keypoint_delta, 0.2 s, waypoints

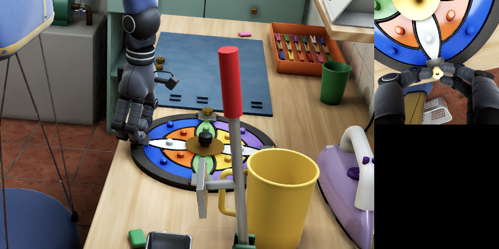R -66 655 1200, 0 100 0, -36 0 -93, 13, tips 0 -19 158, 15 16 159, -15 18 160. Base. Camera 1522, 3 46 89, 100 -7 0

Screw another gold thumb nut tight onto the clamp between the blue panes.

R500501499502499484497499517t500511494i500491496m500490494 B500500500
